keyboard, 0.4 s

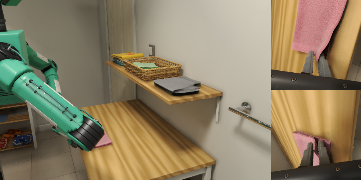R -250 650 1114, 56 72 40, -68 68 -28, 12. L -345 650 1354, 68 73 8, -69 67 -27, 12. Base. Camera 679, -1 30 95, 100 2 0

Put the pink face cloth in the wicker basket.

R> a2 r7 j1 z11 L> a1 r8 s1 j1 z11
